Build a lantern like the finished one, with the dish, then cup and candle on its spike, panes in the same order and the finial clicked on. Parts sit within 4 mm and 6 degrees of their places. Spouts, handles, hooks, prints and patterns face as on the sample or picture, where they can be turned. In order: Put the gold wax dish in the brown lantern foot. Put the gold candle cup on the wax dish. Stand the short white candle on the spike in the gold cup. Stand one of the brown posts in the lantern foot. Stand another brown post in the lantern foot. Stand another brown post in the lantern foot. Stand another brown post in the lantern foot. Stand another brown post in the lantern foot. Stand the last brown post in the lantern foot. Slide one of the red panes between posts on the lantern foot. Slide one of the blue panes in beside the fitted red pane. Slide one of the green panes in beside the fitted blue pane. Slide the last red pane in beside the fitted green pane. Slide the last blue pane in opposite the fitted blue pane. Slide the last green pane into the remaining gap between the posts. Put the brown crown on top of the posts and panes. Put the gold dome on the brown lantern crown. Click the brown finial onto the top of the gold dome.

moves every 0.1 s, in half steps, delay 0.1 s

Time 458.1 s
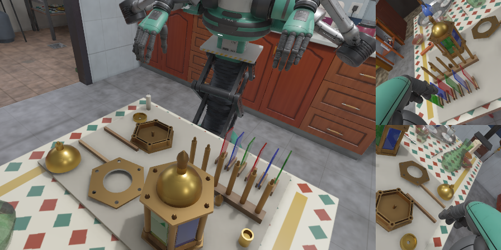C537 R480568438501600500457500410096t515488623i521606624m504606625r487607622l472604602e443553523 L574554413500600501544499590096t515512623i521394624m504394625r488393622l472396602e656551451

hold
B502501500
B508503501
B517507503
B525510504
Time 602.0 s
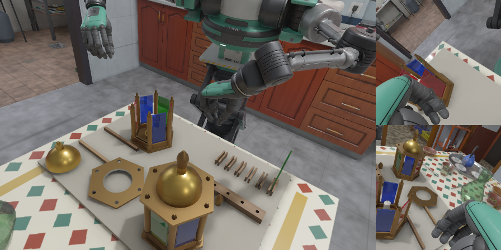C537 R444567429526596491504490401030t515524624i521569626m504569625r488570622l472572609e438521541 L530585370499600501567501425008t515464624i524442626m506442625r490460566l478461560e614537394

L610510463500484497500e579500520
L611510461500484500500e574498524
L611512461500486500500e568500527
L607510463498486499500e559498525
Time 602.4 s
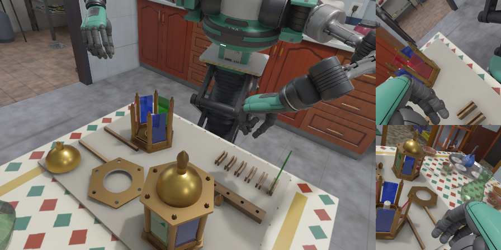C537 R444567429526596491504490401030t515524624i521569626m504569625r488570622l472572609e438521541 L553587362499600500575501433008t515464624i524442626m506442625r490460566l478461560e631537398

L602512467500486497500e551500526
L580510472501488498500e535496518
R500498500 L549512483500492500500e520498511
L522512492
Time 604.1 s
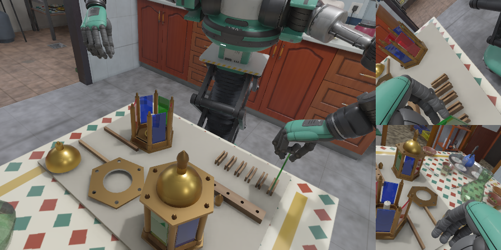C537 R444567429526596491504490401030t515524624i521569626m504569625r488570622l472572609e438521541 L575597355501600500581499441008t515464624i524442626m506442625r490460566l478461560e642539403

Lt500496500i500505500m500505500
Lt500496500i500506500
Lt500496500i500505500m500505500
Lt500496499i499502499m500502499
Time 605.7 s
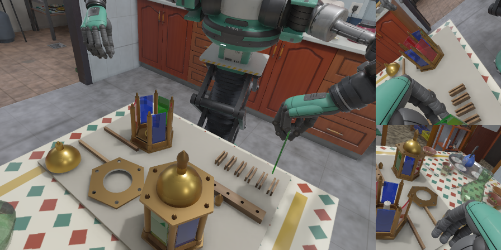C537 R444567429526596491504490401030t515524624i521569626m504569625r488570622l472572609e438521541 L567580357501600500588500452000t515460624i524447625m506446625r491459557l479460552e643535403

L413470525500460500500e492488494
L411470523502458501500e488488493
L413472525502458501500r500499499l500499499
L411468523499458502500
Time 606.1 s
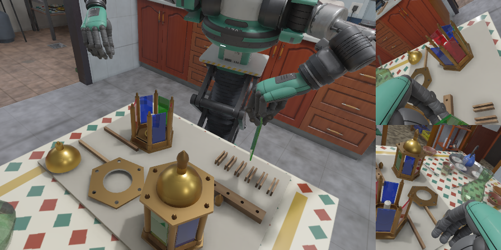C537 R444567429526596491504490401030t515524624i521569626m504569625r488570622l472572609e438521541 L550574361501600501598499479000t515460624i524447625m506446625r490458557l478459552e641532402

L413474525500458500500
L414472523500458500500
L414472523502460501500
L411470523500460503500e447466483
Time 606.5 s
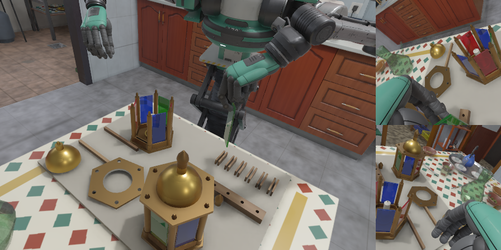C537 R444567429526596491504490401030t515524624i521569626m504569625r488570622l472572609e438521541 L532569366501600500600499508000t515460624i524447625m506446625r490458556l478458551e634529399

L413472525500458500500e443464485
L413470525500458500500e434466486
L414472523500458500500e425466488
L413470522499458502500
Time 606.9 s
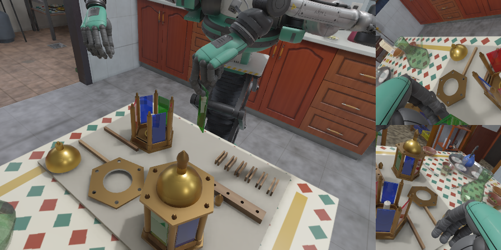C537 R444567429526596491504490401030t515524624i521569626m504569625r488570622l472572609e438521541 L511562371501600500592499540000t515460624i524447625m506446625r490458556l478458551e618520395

L413470522499458502500
L413472525500458500500
L413470525500458500500
L413470525500458500500
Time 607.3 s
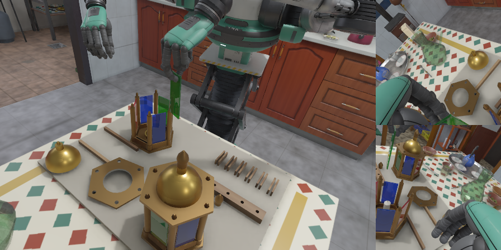C537 R444567429526596491504490401030t515524624i521569626m504569625r488570622l472572609e438521541 L493556376501600500576500565000t515460624i524447625m506446625r490458556l478458551e598514395

L413472522500460500500e394470530
L416476522500462500500e394474538
L434498518499468502500e418486534
L453524513499476502500
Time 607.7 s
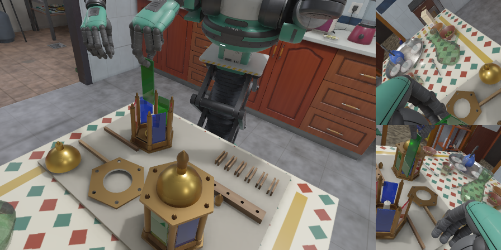C537 R444567429526596491504490401030t515524624i521569626m504569625r488570622l472572609e438521541 L478552380501600500559500581000t515460624i524447625m506446625r490458556l478458551e581509400

L475558505
L492584501500496500500
L501596498
L501596498e499538492
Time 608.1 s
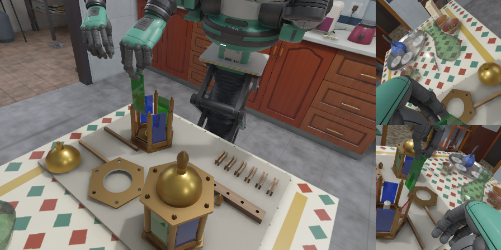C537 R444567429526596491504490401030t515524624i521569626m504569625r488570622l472572609e438521541 L474567381500600500552500585000t515460624i524447625m506446625r490458556l478458551e573516402

L500594500e497536495
L500588500e495536496
L502568501e497530497
L502548501
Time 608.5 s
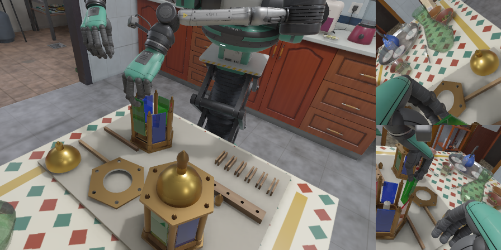C537 R444567429526596491504490401030t515524624i521569626m504569625r488570622l472572609e438521541 L473583381500600500552500585000t515460624i524447625m506446625r490458556l478458551e572521402

L500520500
hold
hold
L502500504
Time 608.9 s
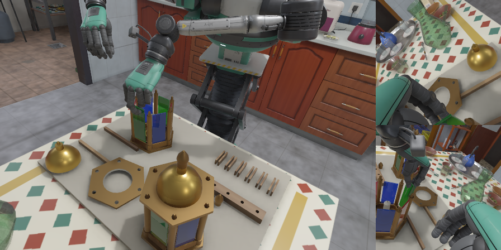C537 R444567429526596491504490401030t515524624i521569626m504569625r488570622l472572609e438521541 L473588381500600500552500585000t515460624i524447625m506446625r490458556l478458551e572524401

L502500507497500500500
L506502512495500503500
L507502516495500503500
L507504513496500502500
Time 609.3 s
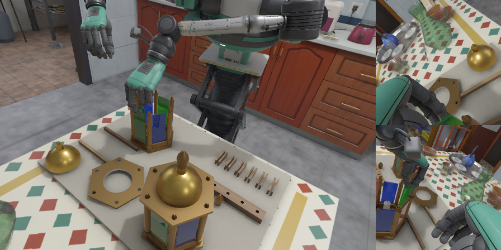C537 R444567429526596491504490401030t515524624i521569626m504569625r488570622l472572609e438521541 L474588383499600497552503585000t515460624i524447625m506446625r490458556l478458551e573524401

L502504507
hold
hold
hold
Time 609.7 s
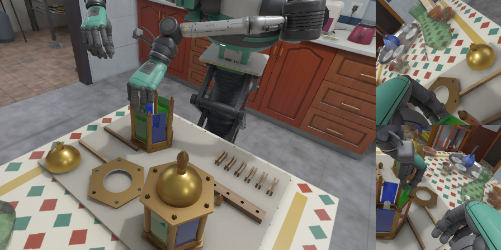C537 R444567429526596491504490401030t515524624i521569626m504569625r488570622l472572609e438521541 L475589384498600496552504585000t515460624i524447625m506446625r490458556l478458551e573524401

hold
L501502498
L501504498
L501506498
L501508498
L501514498
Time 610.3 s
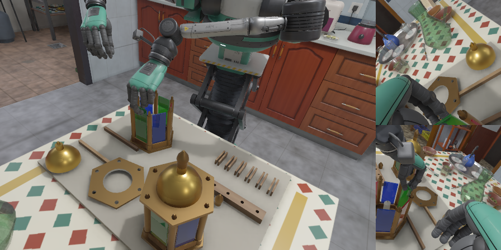C537 R444567429526596491504490401030t515524624i521569626m504569625r488570622l472572609e438521541 L475590384498600496552504585000t515460624i524447625m506446625r490458556l478458551e573524401

L502518501
L500520503
L499518502
L500510500
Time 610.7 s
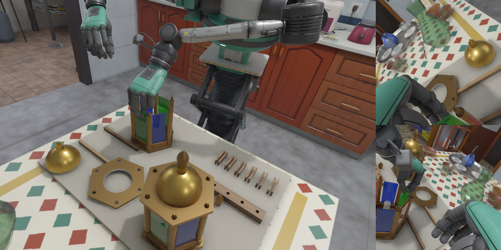C537 R444567429526596491504490401030t515524624i521569626m504569625r488570622l472572609e438521541 L475594384498600496552504585000t515460624i524447625m506446625r490458556l478458551e573527401

Lt501484494m500507497r500499500
hold
hold
Rt500499500i500502500
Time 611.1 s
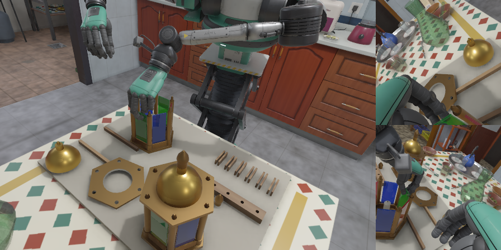C537 R444567429526596491504490401030t515524624i521569626m504569625r488570622l472572609e438521541 L475594384498600496552505585000t515460624i524447625m506446625r490457556l478458551e573527401

Rt500492502i501511502m500506501r500495498l500499500
Rt500479502i501521502m501518502r501478485l503486495
Rt500472500i502530499m502529501r502472467l507470479
Rt500473497m502529499r502478454l506470462
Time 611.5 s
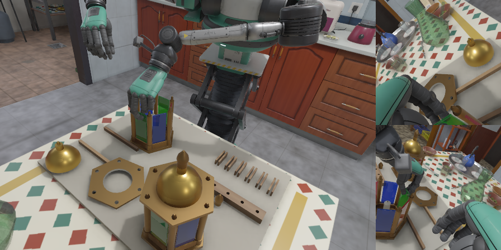C537 R444567429526596491504490401060t515510626i522586628m505582627r488554612l474562606e438521541 L475594384498600496552505585000t515460624i524447625m506446625r490457556l478458551e573527401

Ri501514497m501519498r501493464l504485462
Rr500500480l501497476
Rl500501488
Rl500500495
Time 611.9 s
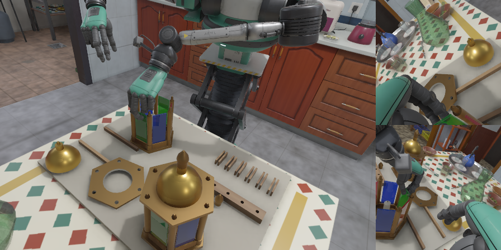C537 R444567429526596491504490401096t515489623i523605625m506606626r490540569l479539566e438521541 L475594384498600496552505585000t515460624i524447625m506446625r490457556l478458551e573527401

Rr500500499l500500497
Rt500503501i500493501m500496500 Lt501489496i499505498m500504498
Rt500509501i500487501m500491499 Lt500498499i500501499m500501499
Rt500511501i500486501m500489500 Lt500501500i500499500m500499500
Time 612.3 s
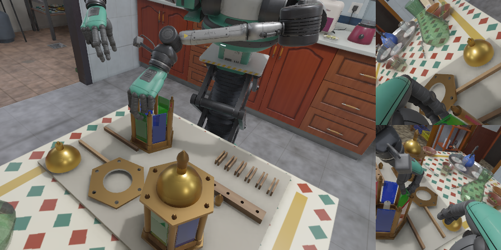C537 R444567429526596491504490401093t515492624i523598625m506602625r490540566l479539560e438521541 L475594384498600496552505585000t515461624i524446625m506446625r490457556l478458551e573527401

Rt500512500i500488500m500488500 Lt500501500i500499500m500499500
Rt500511500i500488500m500487500 Lt500502500i500498500m500498500
Rt500512500i500496500m500488500 Lt500502500i500497500m500497500
Rt500506500i501496500m500495500 Lt500507500i500492500m500493500r500501502l500501501
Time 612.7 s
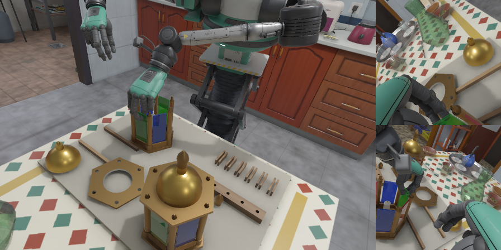C537 R444567429526596491504490401066t515505624i523584625m506587625r490540566l479539560e438521541 L475595384498600496552504585004t515463624i524444625m506444625r490457556l478458551e573527401

Rt500504500m500496500 Lt500512500i500488500m500488500r500503503l501502505
Rt500504500i500497500l500500499 Li500489500m500489500r500502506l500501503
Rt500499500i500499500m500499500 Lt500507500r500501504l501502505
Rt500504500i500497500m500498500 Ll500501504
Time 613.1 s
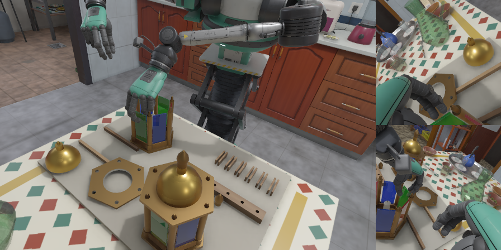C537 R444567429526596491504490401055t515512624i524581626m506582625r490540566l478539560e438521541 L475595384498600496552504585027t515474624i524432625m506432625r490460561l478459555e573527401

Rt500501500i500500499m500499500 Lr500500502
R501498498t500501500i500501500l501500500 L500496500r500500502l500500502
R503494493 L500484500r500500502
R508496481502502501500 L500466500r500500502l501500501e503480500
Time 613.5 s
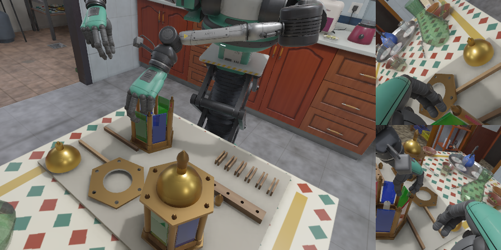C537 R445567429526596491504490401054t515513624i524582625m506581625r490540566l479539559e438521540 L475594384498600496552504585030t515476624i524431625m506430625r490460564l478461559e573527401

R520506457503506505500 L504448501500502500500r500500502e510470498
R530518431505510509500 L513440503500506500500r500500502e521466494
R535526412507512511500 L532448505500518500500e547468484
R539528401507514511500 L551464510501528498500
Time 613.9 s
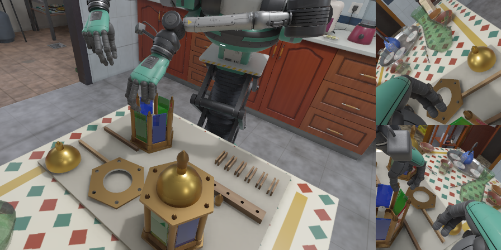C537 R448569419522597493500493400054t515513624i524582625m506581625r490540566l479539559e434533532 L476584384498600496555505584031t515476624i524431625m506430625r490460566l479461559e575522400

R543528396507514513500 L567482513501534498500
R545526397507514513500 L571488514501538498500
R543526399507514513500 L573494515501540498500
R543528399507514513500 L571494517501540498500e590494491
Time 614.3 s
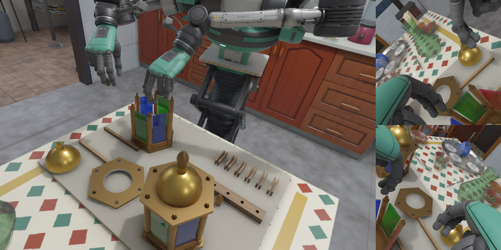C537 R456575398514599497490498400054t515513624i524582625m506581625r490540566l479539559e435553507 L489580387498600497574504567031t515476624i524431625m506430625r490460566l479461559e591518395

R543530399506514515500 L571494517501540498500
R542532400506514515500 L571492514501538498500
R541538402507514513500 L571496514503538497500
R538546405507512513500 L570496515503538497500
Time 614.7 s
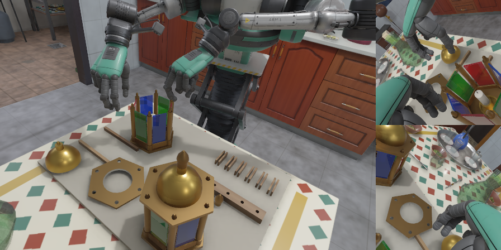C537 R464581378505600501480502402054t515513624i524582625m506581625r490540566l479539559e443557483 L504579390498600498589503545031t515476624i524431625m506430625r490460566l479461559e610518394

R534560414506512512500 L570494515503538497500
R528576427504512514500 L562496512503536500500
R520590444504510511500e550510451 L542502508503526500500
R513598462502508510500e542514467 L523508506501514498500e521502506
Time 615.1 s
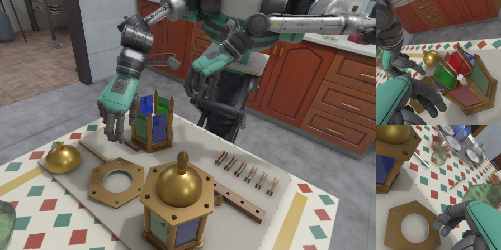C537 R471594361497600506472505404054t515513624i524582625m506581625r490540566l479539559e456558465 L517578393499600499598501521031t515476624i524431625m506430625r490460566l479461559e625520397

R501598480502506507500 L507508503501506498500
R498586493501504506500
R496566502
R497538503
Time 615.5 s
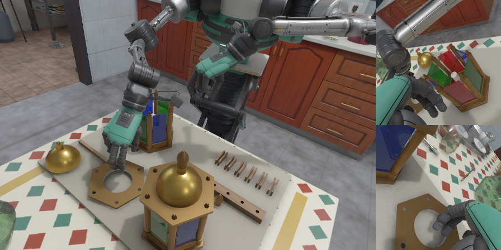C537 R472614357493599508467505406054t515513624i524582625m506581625r490540566l479539559e464563460 L519579393499600500599501516031t515476624i524431625m506430625r490460566l479461559e628520397

R499518502
hold
hold
R499498502
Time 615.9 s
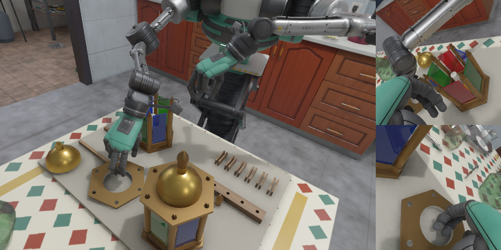C537 R471616357493599508468505406054t515513624i524582625m506581625r490540566l479539559e465564461 L519579393499600500599500517031t515476624i524431625m506430625r490460566l479461559e628520397

R499502502t500504500i500496500m500496500
R500512503t500505500i500495500m500495500
R500522503i500495500m500495500
R499526504500500503500t500504500i500495500m500495500
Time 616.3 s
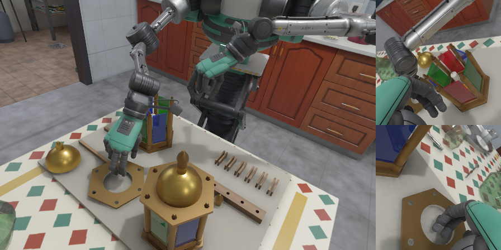C537 R471618358493599508468505406047t515516624i524578626m506577625r490540566l479539559e465564461 L519579393500600500599500517031t515476624i524431625m506430625r490460566l479461559e628520397

R497522503t500504500i500495500m500495500
R499512502t500504500i500494500m500495500
Rt500504500i500494500m500495500
Rt500504500i500494500m500495500
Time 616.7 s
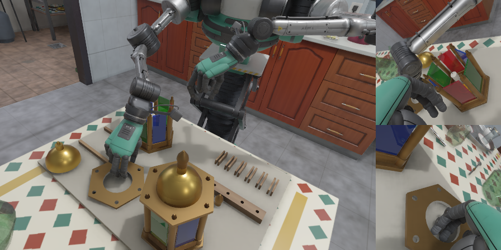C537 R471621358492599508467505406036t515521624i524573626m506571625r490540566l479539559e465566461 L519579393499600500599500517031t515476624i524431625m506430625r490460566l479461559e628520397

Rt500504500i500494500m500495500
Rt500502500i500493500m500498500
Rt500500499i500493500m501500500
Ri500492499
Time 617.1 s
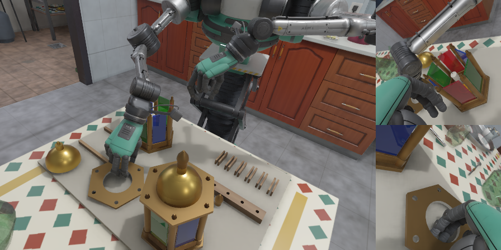C537 R471621358492599507467504406031t515522625i524567626m506568626r490540566l479539559e465566461 L519579393499600500599500517031t515476624i524431625m506430625r490460566l479461559e628520397

Ri499491499
R500498503t501511498i499492498m499495498r500500499
R502488501t502525494i498487496m499489496r500500497l500500498
R503470500t503536487i497483493m499484493
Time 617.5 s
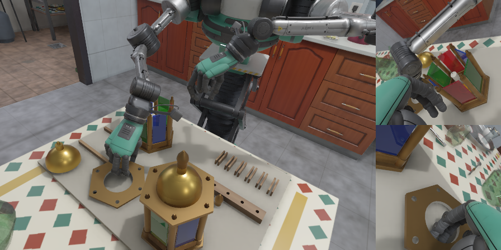C537 R471621358492599508467505406027t515523624i524564626m506566625r490540565l479539559e465566461 L519579393500600500599500517031t515476624i524431625m506430625r490460566l479461559e628520397

R504438498t504536487i497482493r500500497l501500497
R507414501498496499500i497481493m499483493r500500497 L502498501
R508400512500492497500r500500497l501501497e469468506
R508396525500486497500r500500497
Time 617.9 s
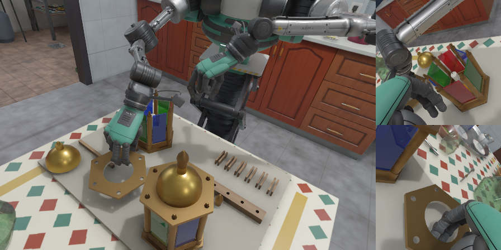C537 R472608358492599507469505405026t514524624i524564626m507566625r490540562l479539556e463563461 L519579393500600500599500517031t515476624i524431625m506430625r490460566l479461559e628520397

R507398539500478497500t505535487r500500497l500500498
R508406553498472496500r500501497l500500498
R508416566499468494500
R509428574499464494500
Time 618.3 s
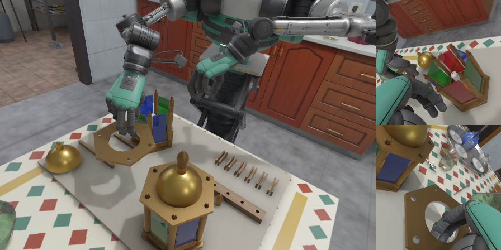C537 R474586369493600505488504401026t514524624i524564626m507566625r490541558l479540553e452557469 L519579393499600500599500517031t515476624i524431625m506430625r490460566l479461559e628520397

R508440579499462494500r500501498l500501499
R506448582499462494500e454486563
R506452582499462494500
R506458582499462494500r500501499l500501499
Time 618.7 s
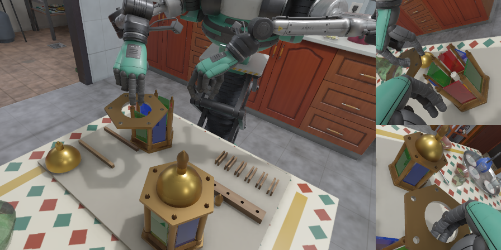C537 R475575385495600502514503401026t514524624i524564626m507566625r490542557l478541552e443555481 L519579393499600500599500517031t515476624i524431625m506430625r490460566l479461559e628520397

R507466580499462494500
R507480578499464494500
R505506573499466494500
R505532563499470494500
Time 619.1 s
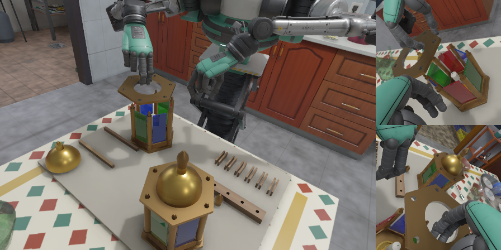C537 R477572401498600500539501408026t514524624i524564626m507566625r490542556l478542551e437554495 L519579393499600500599501517031t515476624i524431625m506430625r490460566l479461559e628520397

R502556542501480496500
R502564523500490497500
R501554508
R500534503500498500500
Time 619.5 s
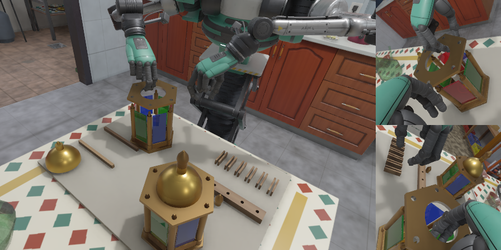C537 R477582407500600500547500412026t514524624i524564626m507566625r490542556l478542551e436555503 L519579393499600500599500517031t515476624i524431625m506430625r490460566l479461559e628520397

R500514500
hold
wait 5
R502498501494502501500t506535487r499501500
R502498501492504501500
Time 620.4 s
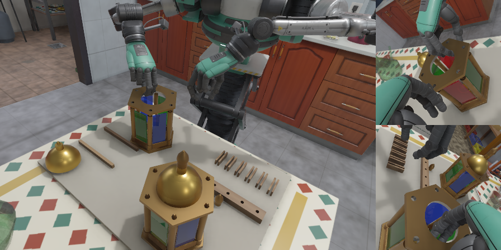C537 R477585407500600500548500412026t514524624i524564626m507566625r490542556l478542551e437557504 L519579393500600500599500517031t515476624i524431625m506430625r490460566l479461559e628520397

R500502503490504502500
R500506503490504502500
R500512503
R502514501
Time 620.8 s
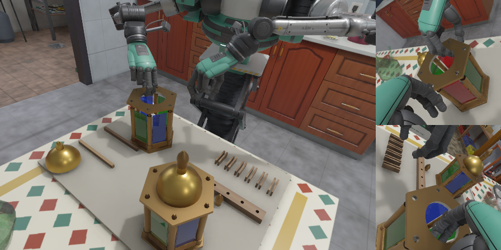C537 R477586407498600494545496411026t516524624i524564626m506565625r490543556l478542551e436556507 L519579393500600500599500517031t515476624i524431625m506430625r490460566l479461559e628520397

R500518500
R500518500
R500512500
hold
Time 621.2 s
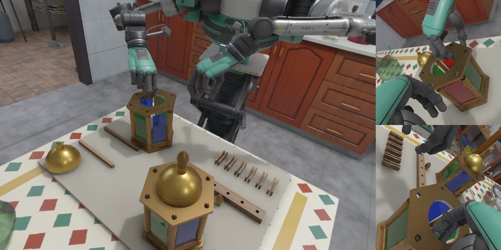C537 R477589407498600493545495411025t517524624i524563626m506565625r489543556l478542551e437557508 L519579393500600500599500517031t515476624i524431625m506430625r490460566l479461559e628520397

Rt503536486m499485494
hold
hold
R500496500
R500488500
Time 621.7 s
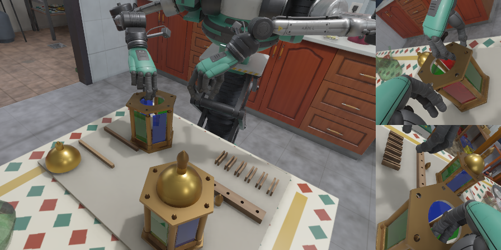C537 R477589407498600493545494411025t517524624i524563626m506565624r489543556l478542551e437557509 L519579393499600500599500517031t515476624i524431625m506430625r490460566l479461559e628520397

R500482500500500500500t502536486
R501480498
R500484500
hold
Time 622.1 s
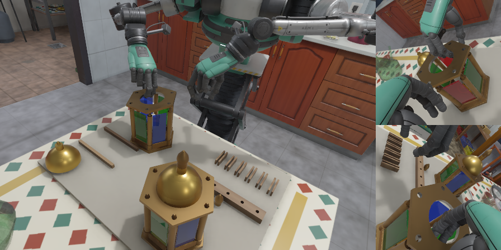C537 R477586407498600493545495411025t516524624i524563626m506565625r489543556l478542551e436557508 L519579393500600500599500517031t515476624i524431625m506430625r490460566l479461559e628520397

hold
hold
hold
hold
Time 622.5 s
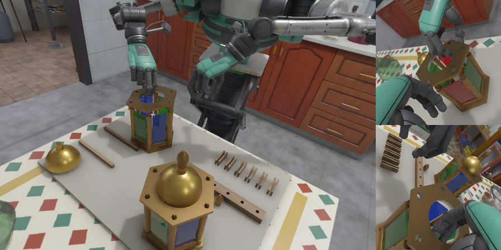C537 R477586407498600493545495411025t516524624i524563626m506565625r489543556l478542551e436557508 L519579393500600500599500517031t515476624i524431625m506430625r490460566l479461559e628520397

R503498500501498506500
R504498501500496513500
R504498501499494520500t502536486i497482493
R504498501501494521500
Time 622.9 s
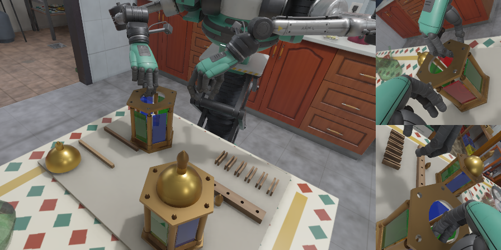C537 R477586407492599493547498412025t516524624i524563626m506565625r489543556l478542551e437557507 L519579393500600500599500517031t515476624i524431625m506430625r490460566l479461559e628520397

R504506501500496516500
R502514501
R502520501
R500520500
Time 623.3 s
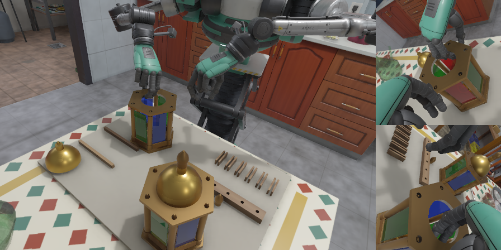C537 R478588407483598493549502413025t515524624i524563626m506565625r489543556l478542551e437557505 L519579393500600500599500517031t515476624i524431625m506430625r490460566l479461559e628520397

hold
R500504500
hold
hold
Rt501519495i498491497m500492497
